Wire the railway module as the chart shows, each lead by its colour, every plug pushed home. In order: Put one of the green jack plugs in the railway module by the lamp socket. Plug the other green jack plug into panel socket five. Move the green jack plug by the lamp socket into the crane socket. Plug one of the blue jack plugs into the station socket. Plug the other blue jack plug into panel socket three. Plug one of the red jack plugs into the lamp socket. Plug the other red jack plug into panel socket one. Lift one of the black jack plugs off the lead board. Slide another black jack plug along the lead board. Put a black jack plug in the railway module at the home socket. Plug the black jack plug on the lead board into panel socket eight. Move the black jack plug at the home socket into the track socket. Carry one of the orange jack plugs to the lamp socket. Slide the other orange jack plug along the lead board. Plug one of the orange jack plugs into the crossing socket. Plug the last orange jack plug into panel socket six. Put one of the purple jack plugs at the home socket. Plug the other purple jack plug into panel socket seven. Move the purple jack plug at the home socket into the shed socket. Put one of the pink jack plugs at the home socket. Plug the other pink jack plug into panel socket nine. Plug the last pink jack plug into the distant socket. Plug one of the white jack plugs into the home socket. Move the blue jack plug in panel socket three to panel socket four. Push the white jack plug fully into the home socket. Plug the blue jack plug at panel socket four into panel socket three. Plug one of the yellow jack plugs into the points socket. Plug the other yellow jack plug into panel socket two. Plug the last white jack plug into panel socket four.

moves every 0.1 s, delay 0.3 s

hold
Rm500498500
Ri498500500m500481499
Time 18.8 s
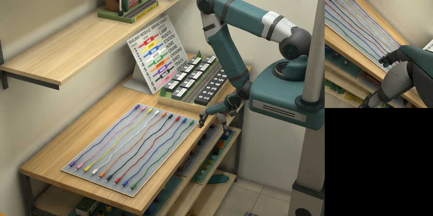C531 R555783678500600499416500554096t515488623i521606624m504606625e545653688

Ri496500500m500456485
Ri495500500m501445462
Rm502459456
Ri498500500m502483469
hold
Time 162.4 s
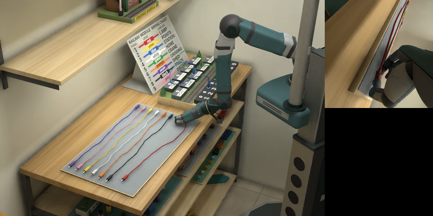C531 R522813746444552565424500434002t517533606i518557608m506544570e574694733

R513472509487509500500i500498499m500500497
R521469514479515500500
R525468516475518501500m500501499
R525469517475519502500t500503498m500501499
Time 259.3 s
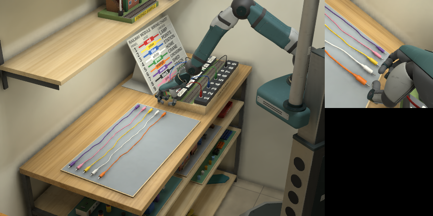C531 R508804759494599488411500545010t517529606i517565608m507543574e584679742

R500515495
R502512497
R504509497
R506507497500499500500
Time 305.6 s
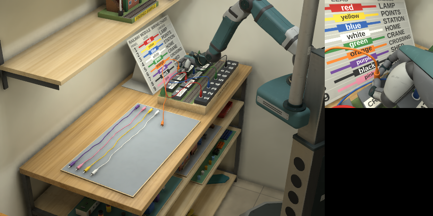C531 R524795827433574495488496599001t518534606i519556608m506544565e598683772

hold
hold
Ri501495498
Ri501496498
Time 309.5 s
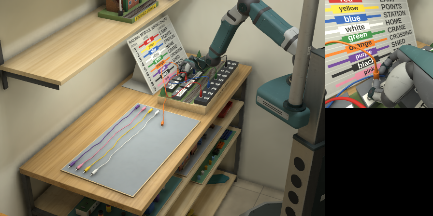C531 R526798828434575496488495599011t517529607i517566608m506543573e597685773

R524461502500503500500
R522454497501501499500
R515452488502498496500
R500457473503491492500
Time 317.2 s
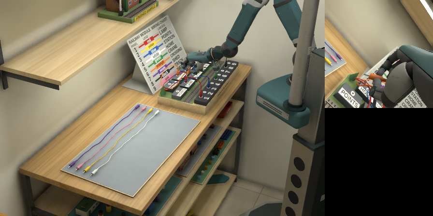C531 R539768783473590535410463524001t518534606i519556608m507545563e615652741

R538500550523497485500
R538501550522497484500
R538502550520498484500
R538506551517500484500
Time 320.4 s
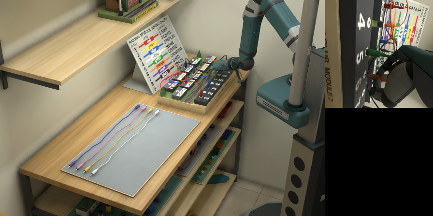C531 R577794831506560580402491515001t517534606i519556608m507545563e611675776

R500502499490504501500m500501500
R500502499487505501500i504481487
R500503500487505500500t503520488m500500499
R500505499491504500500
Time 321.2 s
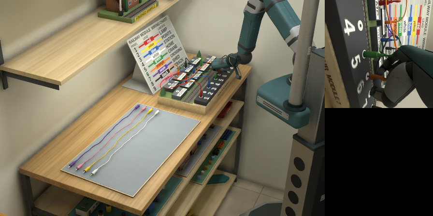C531 R577796831511574566403493524000t517535606i519556609m507545563e613671774

R501507501
hold
R499507500
R499508499
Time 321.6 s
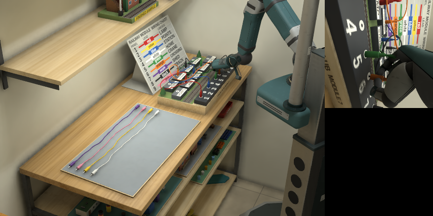C531 R577797831511574567403492524000t516535606i518556609m507545563e613672775

R500508498
R501508498
R502508498
R503507499
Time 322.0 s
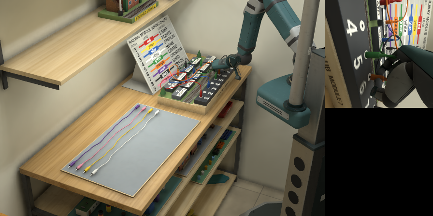C531 R577797831511574566403492524000t515535606i518556609m507545563e613672775

R503506499
R502506500
R501506500
R501504500
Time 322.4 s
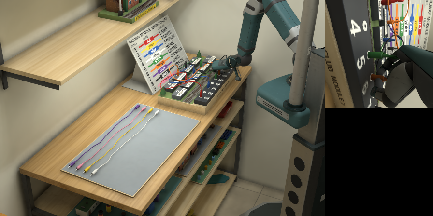C531 R577798831511574567403492524000t516536606i518556609m507545563e612673775

R500502500
R500501500
hold
hold
Rt504518489i504483487m500500501
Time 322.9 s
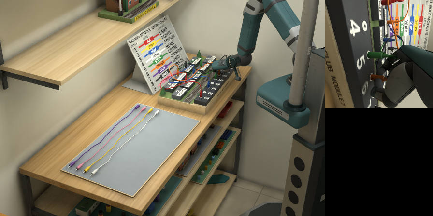C531 R577798831511574566403493524000t516535606i518556609m507545563e613673775

Rt503509495i502492493m500499505
R500500500t502498499i500504498m500498508
R500499499t502493501i499509499m500499506
R499494495500499500500t501492502i499509500m500500504
R498488492500498500500t500495501i499507501m500500504
R497481488500498500500i500502501m499501505
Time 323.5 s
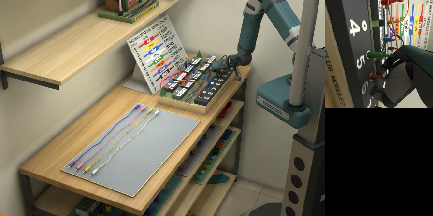C531 R577798831511574566403493524003t518533606i518560607m507543569e613672775

R496476484500497500500t500500499
R495467479500496500500i500499500m500500502
R493459474500495500500
R487454473498495501500
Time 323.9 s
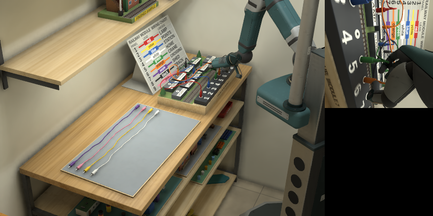C531 R576789825509574567402493520012t518528606i518566608m506544575e615666769

R478455474495496502500
R462462477490497504500
R448470479486499506500
R439481478484500506500
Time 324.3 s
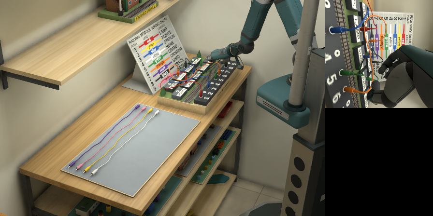C531 R570773815504576565401492515011t518528606i518565608m506543575e623653753

R434490477483501506500
R433497476482503505500
R433501476482504505500
R432505475482505504500
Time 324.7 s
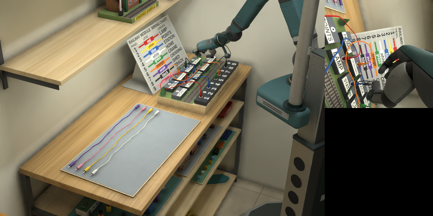C531 R547764806497588548402488517011t518528606i518565608m506543575e621651746

R432509475483505503500
R434514475484506503500
R435519476484507502500
R437524476484508501500
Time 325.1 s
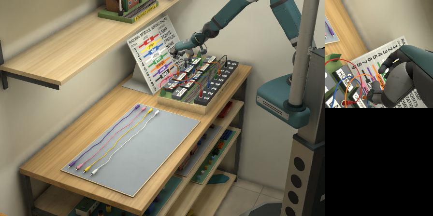C531 R520766797495597524404488526011t518528606i518565608m506543575e608658747

R438528477485508501500
R443533478487508501500
R449538479489507501500
R463542482492505501500
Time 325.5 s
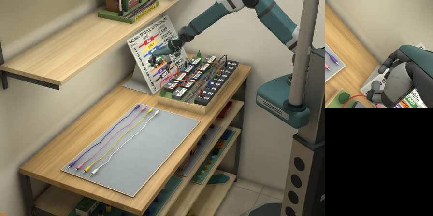C531 R494775787496600503408495539011t518528606i518565608m506543575e591673749

R477544485496502501500
R488546488498500501500
R493545489
R496530494500499501500
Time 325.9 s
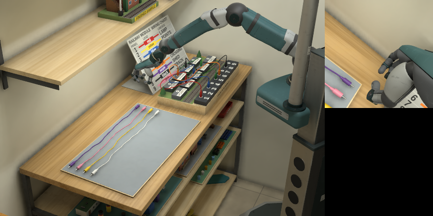C531 R478791779496600491411500546011t518528606i518565608m506543575e578692749

R499511498
hold
R501500500
R500503499
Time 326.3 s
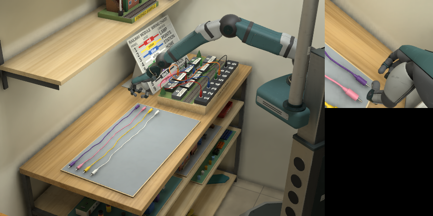C531 R476803776496599491411500545011t518528606i518565608m506543575e575701748

R498511495500499500500
R496519490500498500500
R495523489
R496522492500499500500
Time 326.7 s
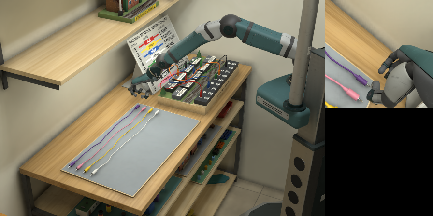C531 R476805775495599491410500544011t518528606i518565608m506543575e574702748

R498517496
R500513498
hold
R501506500t500500501
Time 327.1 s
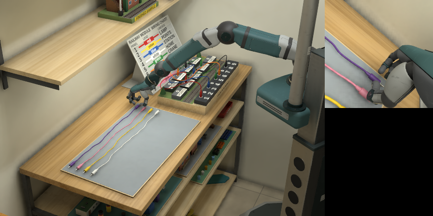C531 R474814772496599491410500543011t518528606i518565608m506543575e572709747

hold
hold
R502506500
R502505500t500503501i500496500
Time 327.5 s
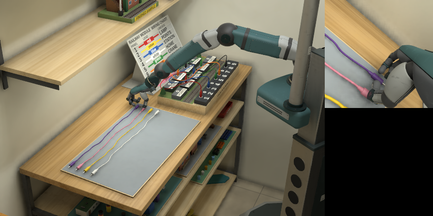C531 R474814772496599490410500543010t517529606i518565608m506543575e572710747

R501503501t501504499i501495498m500500498
R499501501t501511496i502489495m500500497
R497501502t502517492i503485491m500500497
R496501503t501513494i502488494m500500497
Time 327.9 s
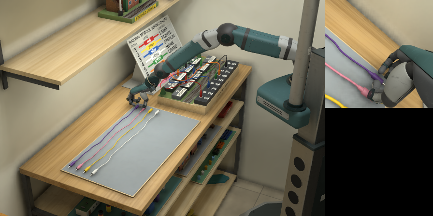C531 R474814772496599490410501543005t518533605i518561607m506543574e572710747

R495503504t499493503i498507505m500500502
R496504503m500500502
R498505502t499491505
Rt499492505m500501501
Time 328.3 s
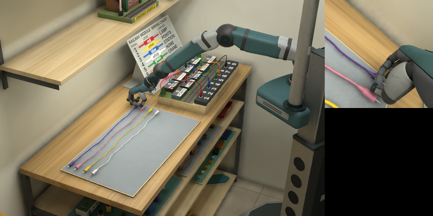C531 R472814773496599491410500543000t518541602i520554603m507543571e571712747

Rt499492506i500501500
R501506500t499492506
Rt499492506
hold
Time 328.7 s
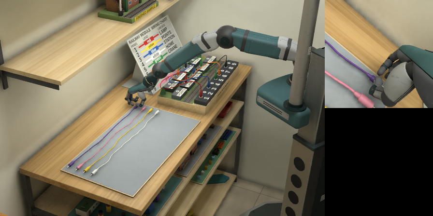C531 R472814773495599491410500543002t518535603i518561608m507544574e571713747

Rt498493506
Rt498493506
hold
hold
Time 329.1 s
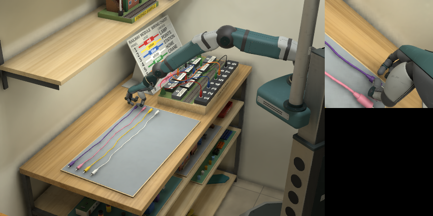C531 R471814773495599491410499543004t518533605i518561608m507544574e571713747

Rt500501500
Rt500503499
Rt501503498
Rt501503498
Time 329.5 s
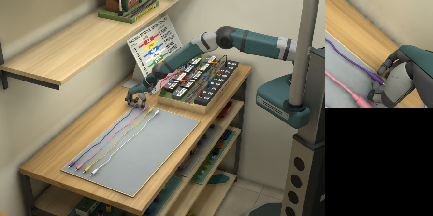C531 R472815773496599491410500543009t517529609i518561608m507544574e571713747

Rt501505499i501495500
hold
Ri500495500
Rt500499499i500499499
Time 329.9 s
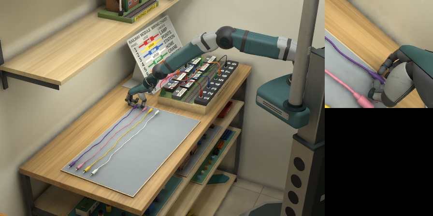C531 R472816773496599491410500543005t518533607i518560608m507544574e571713747

R500500500502498499500m500500499
R500500499508488497500m500500498
R501500499515479496500t500502499i500498500m500500497
R501501499518475496500
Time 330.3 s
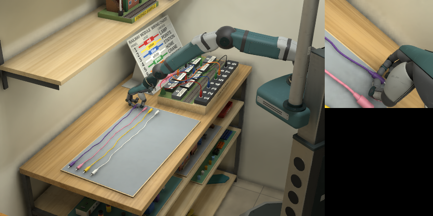C531 R472816773496600491409500542003t518533607i519558608m507544574e571713747

R501501499519474497500
R501501499520474498500
R502501498521475500500
R502501498522476502500
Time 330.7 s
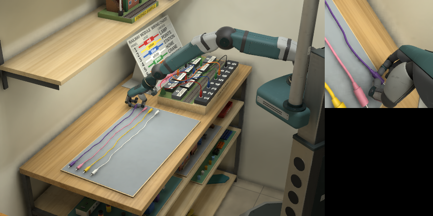C531 R472816774500599515400499510002t518534606i518557608m507544571e571713746

R502502498523477504500m500500499
R501502498524478506500
R501502498524480508500
R502502499524483511500
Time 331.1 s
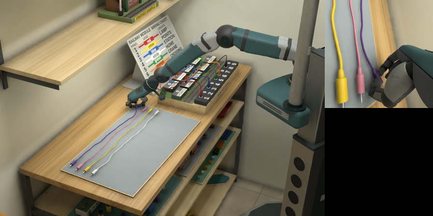C531 R472815774488589543403499474002t518534606i518557608m507544571e571710744

R502502500523485512500
R501502500521488512500
R501502500518492511500
R501501500510495507500
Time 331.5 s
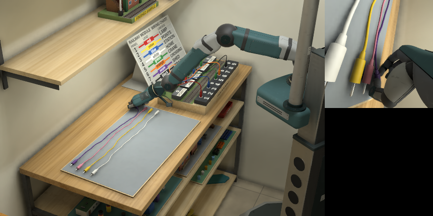C531 R471814774463567564413500450002t518534606i518557608m507544570e571710743

hold
R500501500
R500501500500500500500
R500499500i500497498
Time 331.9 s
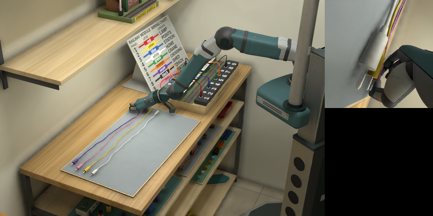C531 R471814775451551571418500443002t518534606i518557608m507544570e570712743

R500495500t500503499i501496497m500500498
R500489500m500500497
R500486500m500500497
R500485500m500500497
R500485500
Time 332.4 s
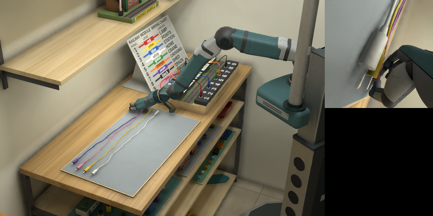C531 R471813775451551571418500443002t518534606i519557607m507544569e570710743

R500487500
R500492500
hold
hold
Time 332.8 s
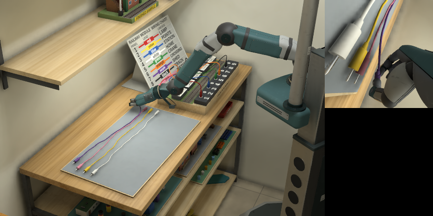C531 R471806774451551571418500443001t518534606i519557607m507544565e571705742

R500498501
R501489502497502500500
R502478504493504501500
R504467509486509502500
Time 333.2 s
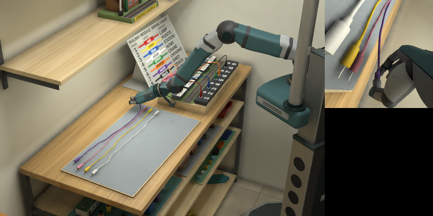C531 R471805774451551571418500443001t518534606i519557607m507544565e571705742

R506461514479513503500
R507458517476516503500
R508461518475516503500
R510465521476517504500
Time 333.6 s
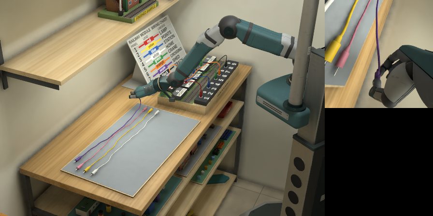C531 R472796777456560567413491451001t517534606i519557607m507544565e576694743

R512470524476518505500
R514474527477518505500
R516478529477519505500
R518482531478519505500
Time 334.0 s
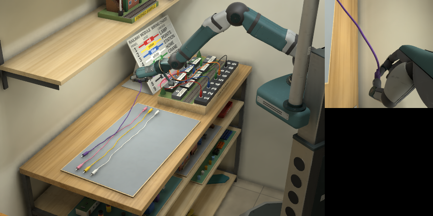C531 R477781784466579551406473480001t517534606i519557607m507544565e582683746

R519485533479520505500
R520488535479520506500
R521490534479521507500
R523492532480520507500
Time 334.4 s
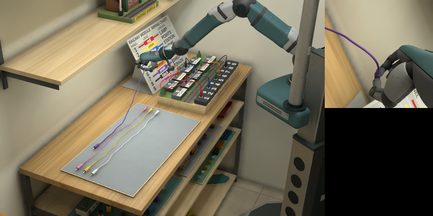C531 R484772796471591529409464521001t517534606i519557607m507544565e589677751

R525494529480520507500
R527496524480520508500
R528498519480520508500
R531502512480520509500
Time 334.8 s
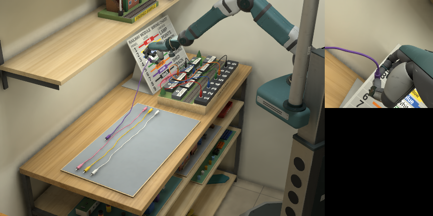C531 R493769808467594510424467556001t517534606i519557607m507544565e594674756

R534506505480520509500
R538511497480520509500
R539515491480519509500t501504499i500497499
R535521489483517508500t501505498i500496498m500501499
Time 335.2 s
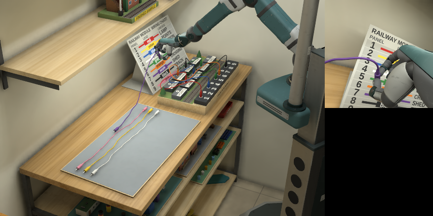C531 R504769813457590496445477581001t517534606i519557607m507544565e600669758

R528526490486513507500i501495498m500501498
R517529493492508504500t501504498i501496498
R508529497496504502500t501503499i501497499
R503528500m500500501
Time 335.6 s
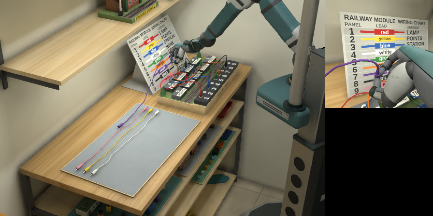C531 R518775809443581486470495595002t518534606i518557608m507545565e603667758

R501527500
R501517500
hold
hold
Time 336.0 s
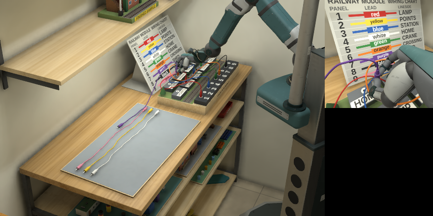C531 R521787807440579485476500597002t518534607i519557608m507545564e598673762

hold
hold
hold
R500500500
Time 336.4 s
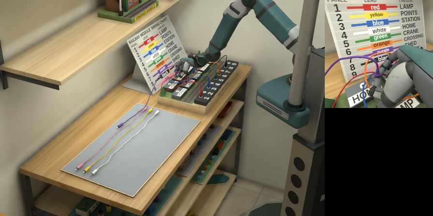C531 R521790807440579485476500597002t518534607i519557608m507545565e598674762

hold
R496501499501499500500
R489502497502498502500
R483503495503497503500
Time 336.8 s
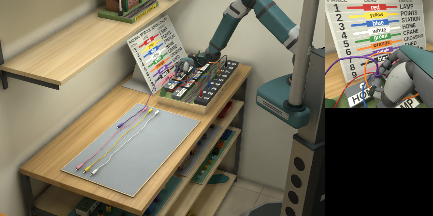C531 R521790807440579485475500597002t518534607i519557608m507545565e598674762

R480504494504496503500
R483504495504496503500
R491506497
R497507499
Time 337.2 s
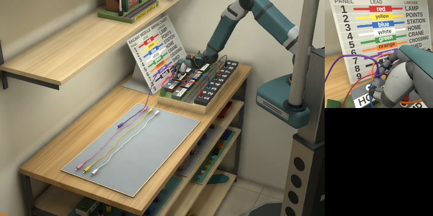C531 R515791806439578486471495596002t518534607i519557608m507545565e594678762

R499508500
R500507500
R500507500
R500506500
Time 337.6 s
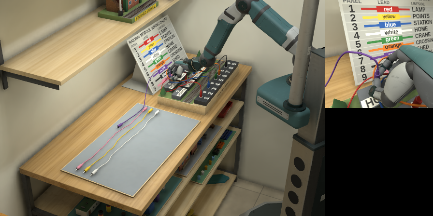C531 R513794805437577486470493595002t518534607i519557608m507545565e592681762

R500505500
R500503500
R500502500
Rt499504498i500495498
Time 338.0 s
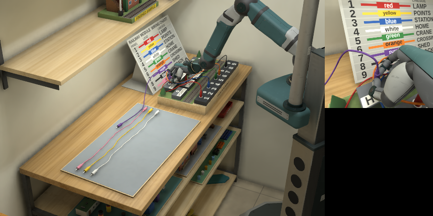C531 R513797805437577486470493595002t518534607i519557608m507545565e591683763

Rt499505498m500500499
Rt500506497i501494497
Rt500507497
Rt500508496i501493496m500500499
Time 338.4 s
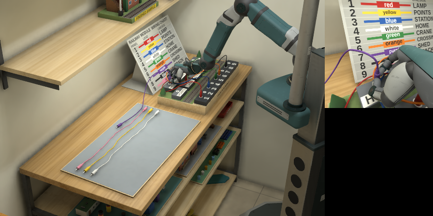C531 R513797805437577486470493595002t518534607i518556608m507545564e591683763

R500502500
R500503500
hold
hold
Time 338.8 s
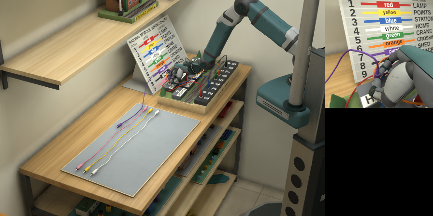C531 R513797805437577486470493595002t518534606i518556608m507545563e591683763

R500500500501499499500
R499497500502498497500
R499495500502497496500t500507497i501494497
R499494500502497496500t500504498i501496498
R499496500
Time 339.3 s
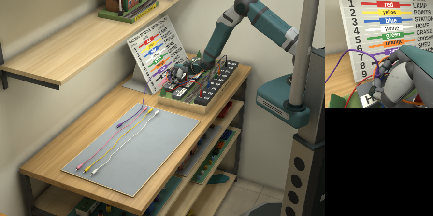C531 R513797805438578486469492595002t518534606i518556608m507545563e591683763

Rm500500501
hold
Rm500499502
hold
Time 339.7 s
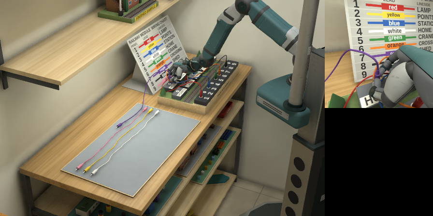C531 R512795805442580486466492594002t518534607i519556608m507545563e592681762

R501500500
R502501500499501501500
R502502500
R501503500
R500504500
